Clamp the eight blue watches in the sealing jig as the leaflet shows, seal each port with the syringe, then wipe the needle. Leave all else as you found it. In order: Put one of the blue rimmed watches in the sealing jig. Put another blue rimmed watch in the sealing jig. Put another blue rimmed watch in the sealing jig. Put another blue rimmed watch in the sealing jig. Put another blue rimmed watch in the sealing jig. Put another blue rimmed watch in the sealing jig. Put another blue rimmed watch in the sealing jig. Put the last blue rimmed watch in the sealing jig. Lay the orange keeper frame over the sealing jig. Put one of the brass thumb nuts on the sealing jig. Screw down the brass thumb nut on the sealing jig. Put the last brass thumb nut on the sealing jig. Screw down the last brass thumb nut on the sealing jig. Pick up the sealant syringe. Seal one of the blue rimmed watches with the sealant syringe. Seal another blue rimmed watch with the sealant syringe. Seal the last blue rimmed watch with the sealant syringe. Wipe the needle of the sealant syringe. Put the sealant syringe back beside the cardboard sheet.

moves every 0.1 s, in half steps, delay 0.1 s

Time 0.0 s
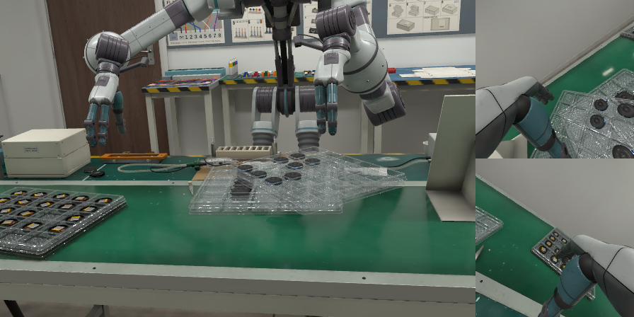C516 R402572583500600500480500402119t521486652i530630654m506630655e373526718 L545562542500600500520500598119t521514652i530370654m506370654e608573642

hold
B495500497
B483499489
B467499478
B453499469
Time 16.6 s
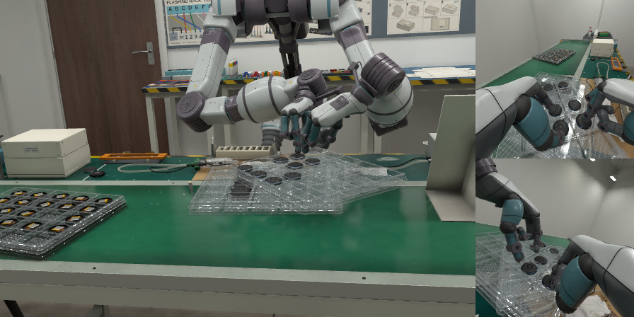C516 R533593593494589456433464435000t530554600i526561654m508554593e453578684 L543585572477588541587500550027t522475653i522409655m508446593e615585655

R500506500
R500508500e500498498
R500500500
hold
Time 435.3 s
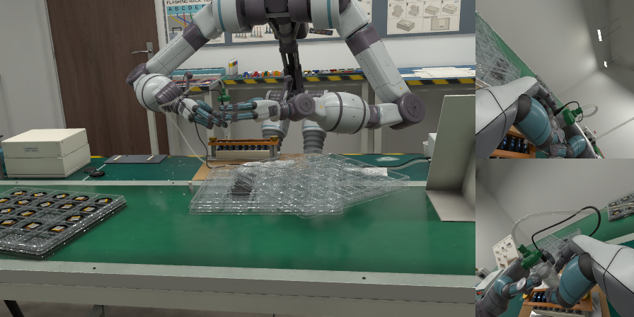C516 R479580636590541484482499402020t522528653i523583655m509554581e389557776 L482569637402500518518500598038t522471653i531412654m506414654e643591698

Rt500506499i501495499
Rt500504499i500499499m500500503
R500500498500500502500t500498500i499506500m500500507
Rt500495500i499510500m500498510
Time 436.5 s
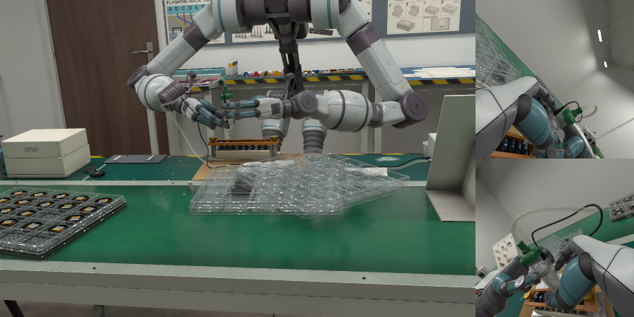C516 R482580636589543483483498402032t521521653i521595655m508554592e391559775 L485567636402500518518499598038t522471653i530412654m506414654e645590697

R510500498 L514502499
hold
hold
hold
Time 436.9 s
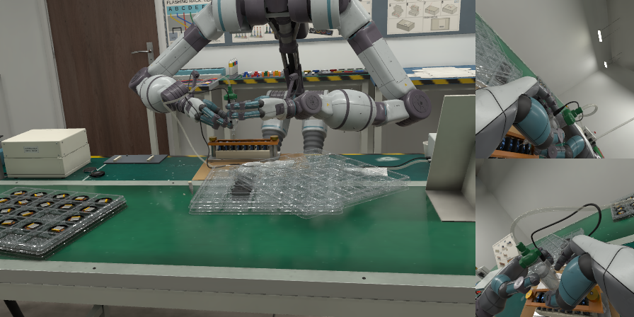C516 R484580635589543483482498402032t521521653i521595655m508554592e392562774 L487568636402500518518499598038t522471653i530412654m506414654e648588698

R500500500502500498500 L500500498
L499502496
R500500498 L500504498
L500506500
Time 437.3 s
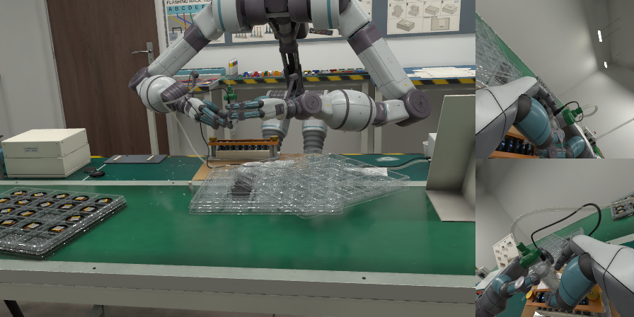C516 R484580635589542484482499402032t521521653i521595655m508554592e392561774 L487568635402500518518499598038t522471653i530412654m506414654e648588697

L500506500
L500504500
hold
hold
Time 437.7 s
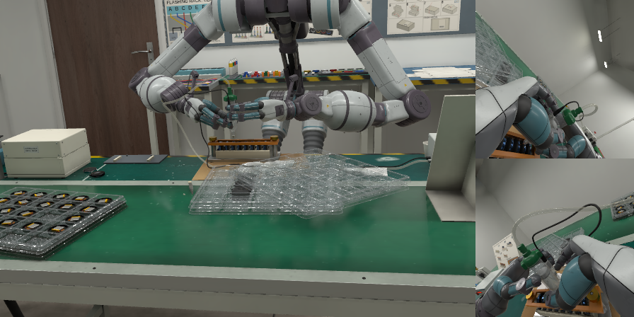C516 R484580635589542484482499402032t521521653i521595655m508554592e392562774 L487569636402500518518499598038t522471653i530412654m506414654e648588698

hold
R500502500502500500500 L500500498
R500502498 L500496498
R500502498502500502500
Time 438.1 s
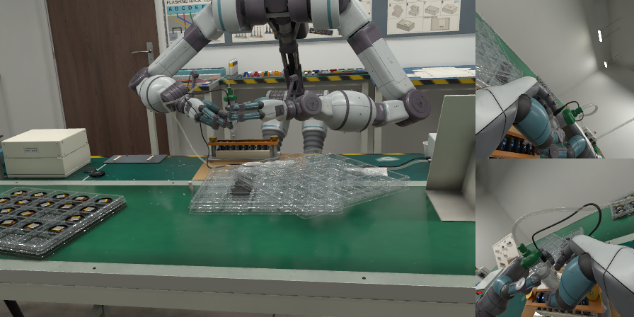C516 R484580635589542484482500402032t521521653i521595655m508554592e392562774 L487569635402500518518499598038t522471653i530412654m506414654e648588698

hold
L500500498
L500502498
L500504500
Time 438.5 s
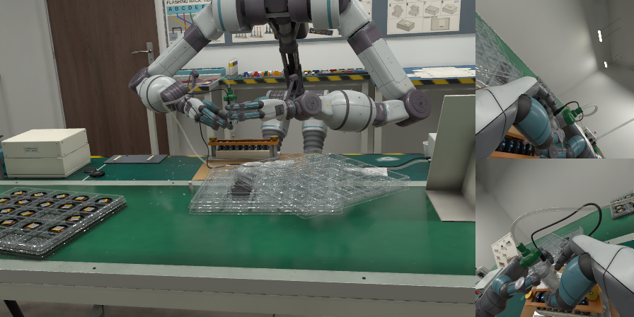C516 R484580635589543484482500402032t521521653i521595655m508554592e392562774 L487568635402500518518499598038t522471653i530412654m506414654e648588697

L500504500
L500504500t501477494m500507498
hold
hold
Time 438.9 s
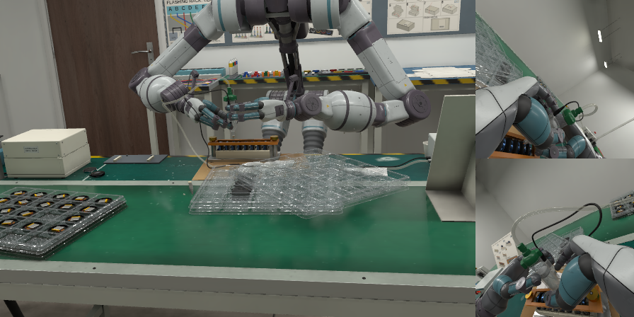C516 R484580635589543484482500402032t521521653i521595655m508554592e392562774 L487569635402500518518499598038t522471653i530412654m506414654e647588697

L500500500
R498502500500500498500 L500498500
L500496500
L498498500
hold
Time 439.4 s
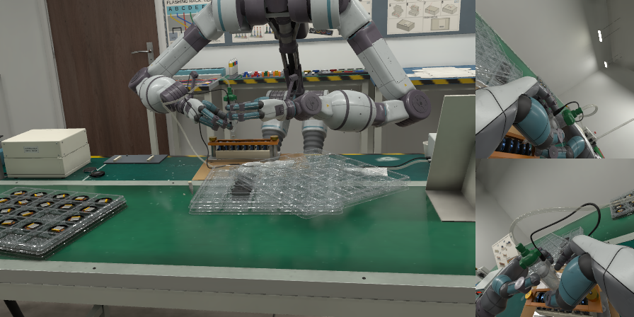C516 R483580635589542484482500402032t521521653i521595655m508554592e392562774 L487568635402500518518499598038t521471653i530412654m506414654e648588697

L500504500
L500504500
L500504500
hold
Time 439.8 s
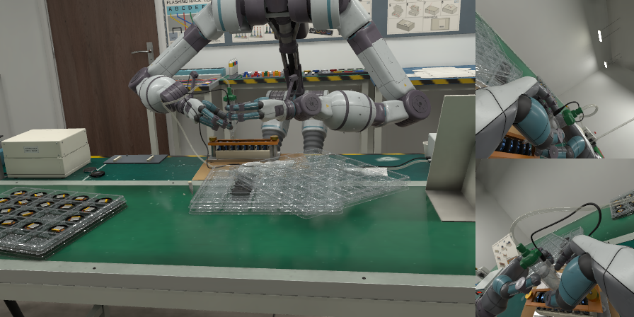C516 R483580635589542484482500402032t521521653i521595655m508554592e392562774 L487568635402500518518499598038t521471653i530412654m506414654e647588697

R500500500 L500504500
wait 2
L500502500
L500498500
L500496500
L500494502
hold
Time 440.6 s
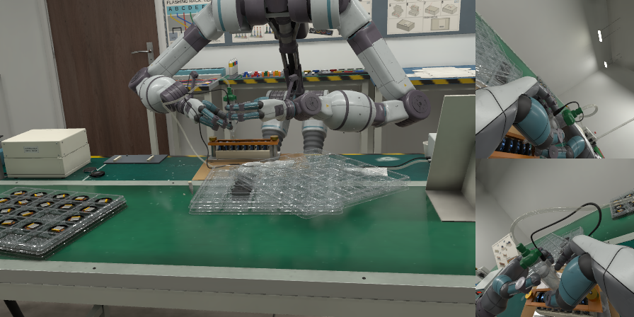C516 R483580635589542484482500402032t521521653i521595655m508554592e392562774 L487568635402500518518499598038t521471653i530412654m506414654e647588697

hold
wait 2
R500498502498500500500 L500500502
L500502502
R500498502 L500504502
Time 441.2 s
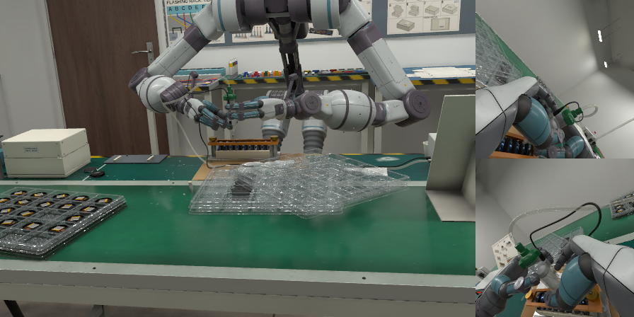C516 R483580635589542484482500402032t521521653i521595655m508554592e392561774 L487568636402500518518499598038t521471653i530412654m505414654e647588697

L500506500
hold
L500504498
L500504500
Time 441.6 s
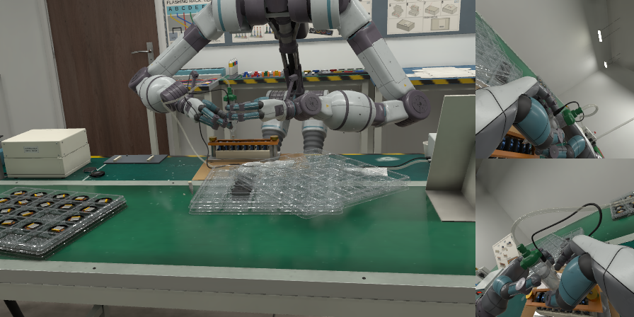C516 R483580635589542484482499402032t521521653i521595655m508554592e392561774 L487568636402500518518499598038t521471653i530412654m506414654e647588698

L500504500
hold
hold
L500500500e503498495
R500502498 L500498500e503496493
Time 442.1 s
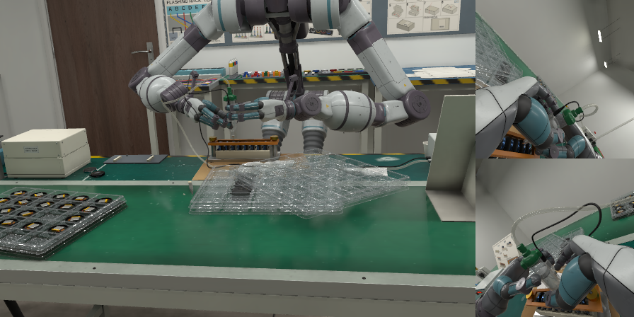C516 R483580635589542484482499402032t521521653i521595655m508554592e392561774 L487569636402500518518499598038t522471653i530412654m506414654e647588698

L500496498e501498496
Le500498498
L500500500
L500504500
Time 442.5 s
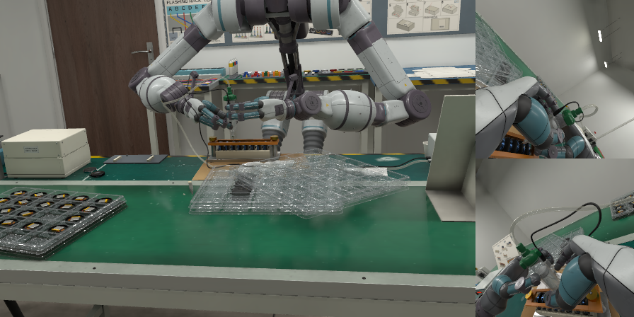C516 R483580635589542484482500402032t521521653i521595655m508554592e392561774 L487568635402500518518499598038t521471653i530412654m505414654e648588697

L500506500
L500504500
hold
hold
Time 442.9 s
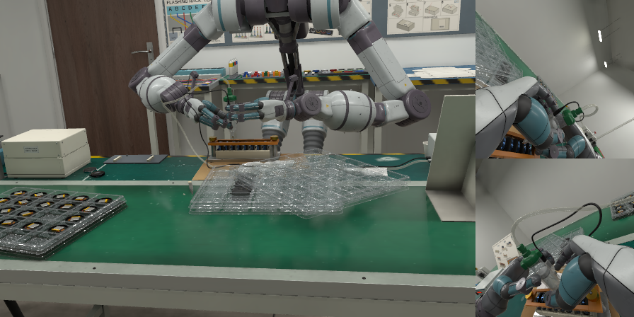C516 R483580635589542484482499402032t521521653i521595655m508554592e392561774 L487569636402500518518499598038t521471653i530412654m506414654e648588697

Rt500504500i501496500
R500500500500500498500t500506500i501494500
hold
Rt500504500i500495500 L500502500
Rt500501500i500499500
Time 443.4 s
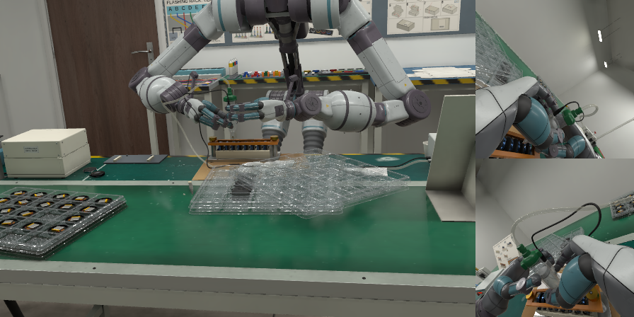C516 R483580635590541484482499402025t522526653i522589655m508554592e392561774 L487569636402500518518499598038t521471653i530412654m506414654e648588697

Rt500504499i500495499m500500499
Rt500509498i501491498m501500496
Rt500513498i501488498
Rt501512498m500500496
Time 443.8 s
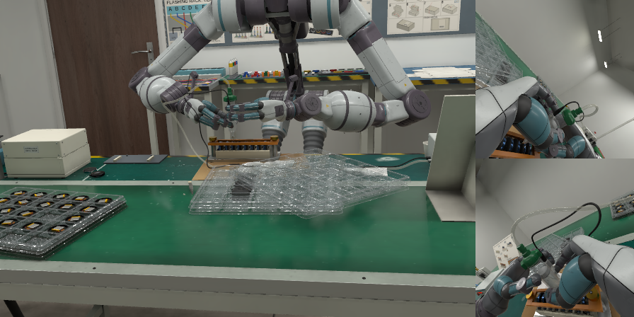C516 R483580635590541484482499402020t522528653i523584654m509554589e392561774 L487569635402500518518499598038t521471653i530412654m506414654e647588698

Rm500500496
Rt501512498i501491498m500500496
Rt501513498m500500496
Rm500500496
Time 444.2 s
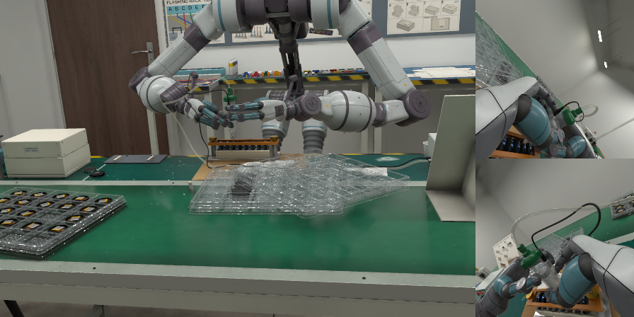C516 R483580635590541484482499402020t522528653i523583654m509554585e392561774 L487569635402500518518499598038t521471653i530412654m506414654e647588698

Rm500500496
hold
Rm500501498
hold
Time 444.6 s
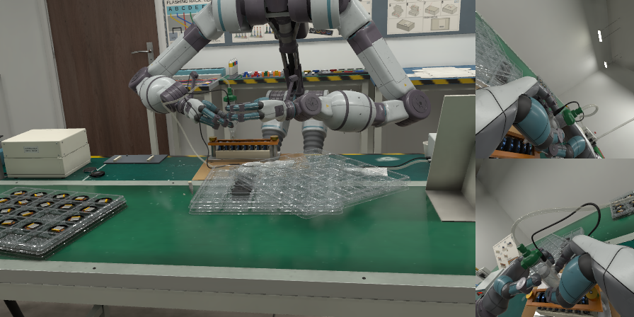C516 R483580635590541484482499402020t522528653i523583654m509554581e392561775 L487569635402500518518499598038t521471653i530412654m506413654e647588698

Rt500512498m500501499
Rt500508499i500496499m500500502
R500500498500500502500t500499500i499504500m500500507
Rt500494500i499510500m500502510
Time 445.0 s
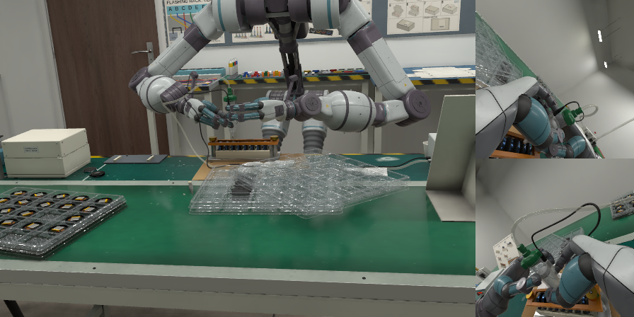C516 R483580635590541484482500402021t521528653i523584654m509555581e392561775 L487569635402500518518499598038t521471653i530412654m506413654e648588698

Rt500494500i499511501m500500508
Rt500495500m500500503 L500500500
R502500500i500502500m500499504 L502496500
R508500500t500499500 L506492499
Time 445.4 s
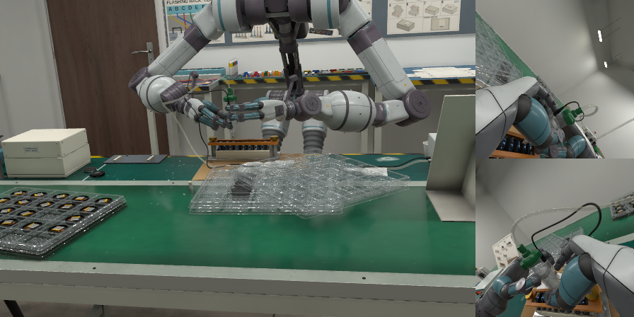C516 R483580635589542484482500402033t521522653i522595655m509555590e392561774 L487569635402500518518499598038t521471653i530412654m506414654e648588698

R514500499 L510490498
R522498497 L518494498
R523498495 L522498497
R518498496 L520500498
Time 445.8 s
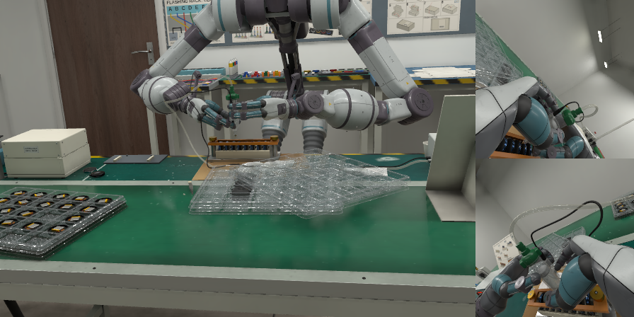C516 R487580634589542484482500402033t521521653i522594654m509555593e395565773 L490567635402500518518499598038t521471653i530412654m505414654e651586697

R510500498 L512500498
L506500499500500502500
hold
hold
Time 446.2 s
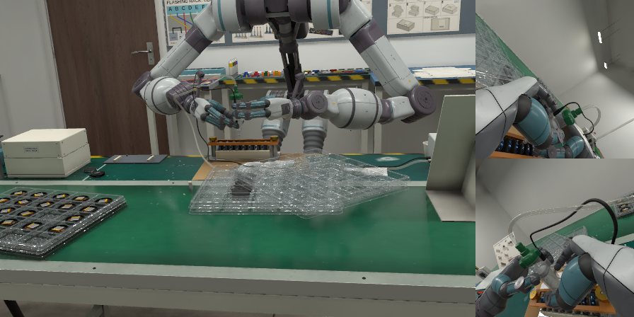C516 R489580634589542484482500402033t521521653i522594654m509555593e396566772 L492567635402500518518499598038t521471653i530412654m505414654e652585698

L500500500
hold
R500500502 L500502500t503477494
R502500502498500498500 L502504502
L502504502
L500504502
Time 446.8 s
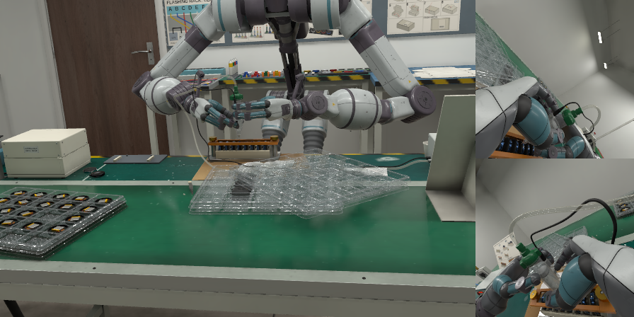C516 R489580634589542484482499402033t521521653i522594654m509555593e396566773 L492568635402500518518499598038t521471653i530412654m505414654e652585698

L500504500
L500504500
hold
L500502500
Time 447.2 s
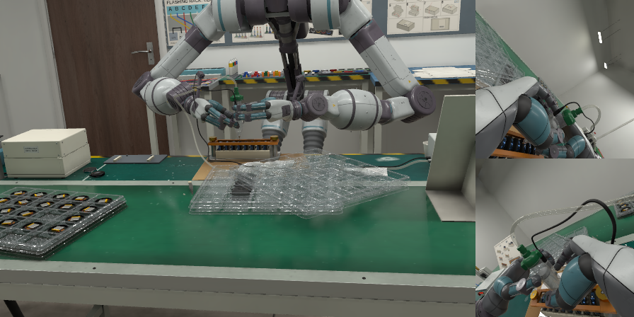C516 R489580634590541483482499402033t521521653i522594654m509555593e396566773 L492569635402499518518499598038t521471653i530412654m505414654e652585699

hold
hold
hold
Rt500504500i500497500
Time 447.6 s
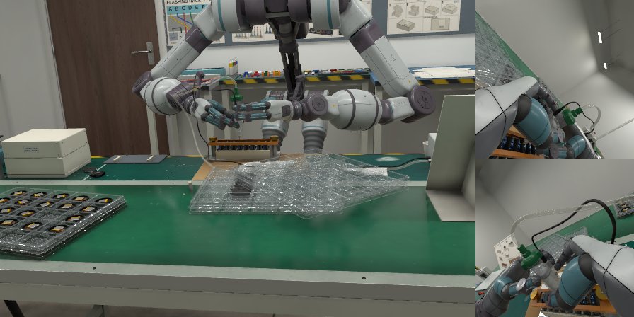C516 R489580634590541483482499402033t521521653i522594654m509555593e396566773 L492569635402499518518499598038t522471653i530412654m506414654e652585699

R500500500500500498500t500506500i500496500
Ri500496500
Rt500500499i500496500
Rt500499500i501496500
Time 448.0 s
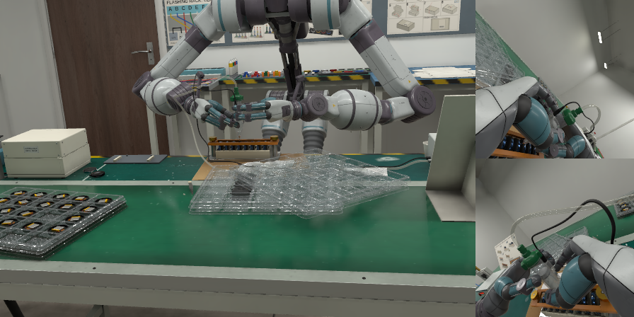C516 R489580634590541483482499402027t521525653i522591654m509555593e396566773 L492569635402499518518499598038t522471653i530412654m506414654e652585699

Ri501496500
Rt500503500i500499500
Rt500508499i500496499m500500498
Rt501512498i501492498m500499496
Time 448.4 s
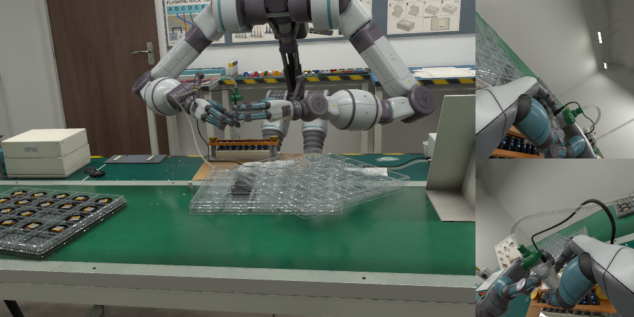C516 R489580634590541483482499402026t521524653i523587655m509555593e396566773 L492569635402499518518499598038t522471653i530412654m506414654e652585699

Rt501512498i501490498
Rt501512498m500500496
Rm500500496
Rt501512498i501493499m500500496
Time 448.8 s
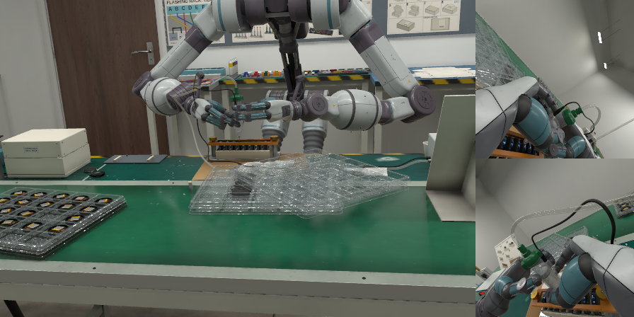C516 R489580635590541483482499402020t522528653i523583654m509554589e396566773 L492569635402499518518500598038t522471653i531412654m506414654e652585699

Rm500500496
Rm500500496
Rm500500496
hold
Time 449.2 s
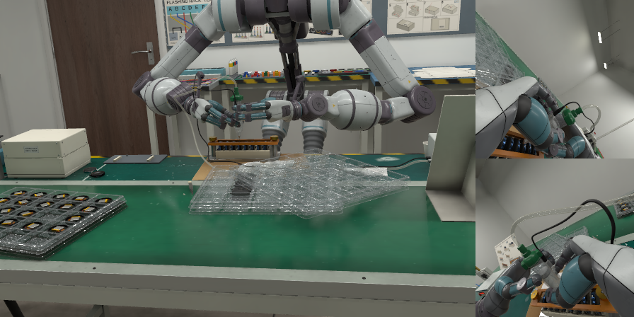C516 R489580635590541483482499402020t522528653i523583654m509554583e396566773 L492569635402499518518500598038t522471653i531412654m506414654e652585699

Rt501509499i501494499m500500498
Rt500503500i500498500m500500501
R500500498500498502500t500499500i500501500m500500502
hold
